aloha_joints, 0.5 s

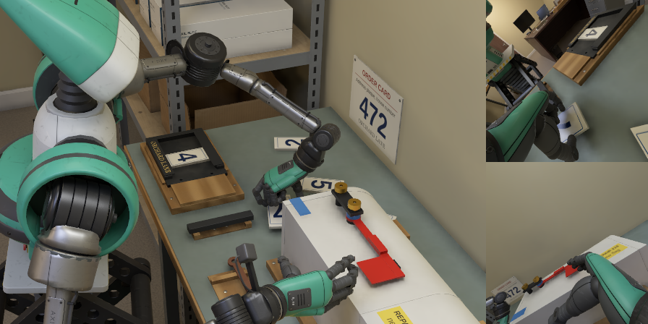R joints -16 28 32 132 87 -50 36, 435 -255 251, 33 90 -28, 94 -32 10, 96, tips 15 -12 123, 21 106 124, 4 106 125, -13 107 122, -28 104 102. L joints 93 32 -113 70 114 -97 -151, 465 217 26, 2 0 -100, 99 -11 2, 32, tips 15 -14 111, 15 -79 111, 6 -44 68, -10 -42 60, -21 -40 55. Torso joints 246. Base. Camera 154 -1290 1157, 12 83 -55, 99 -15 -1
[1.625, 0.551, -1.967, 1.216, 1.981, -1.695, -2.642, 0.33, 0.015, -0.014, 0.111, 0.015, -0.079, 0.111, 0.006, -0.044, 0.068, -0.010, -0.042, 0.060, -0.021, -0.040, 0.055, -0.272, 0.495, 0.556, 2.309, 1.514, -0.872, 0.624, 1.00, 0.015, -0.012, 0.123, 0.021, 0.106, 0.124, 0.004, 0.106, 0.125, -0.013, 0.107, 0.122, -0.028, 0.104, 0.102, 0.246, 0.000, 0.000, 0.000]

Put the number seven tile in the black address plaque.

[1.823, 0.994, -1.937, 1.668, 1.902, -1.428, -2.257, 0.18, 0.016, -0.030, 0.108, 0.018, -0.065, 0.107, 0.006, -0.045, 0.067, -0.010, -0.042, 0.059, -0.022, -0.041, 0.054, -0.271, 0.495, 0.553, 2.306, 1.513, -0.871, 0.623, 1.00, 0.015, -0.012, 0.123, 0.021, 0.106, 0.124, 0.004, 0.106, 0.125, -0.013, 0.107, 0.122, -0.028, 0.104, 0.102, 0.247, 0.000, 0.000, 0.000]
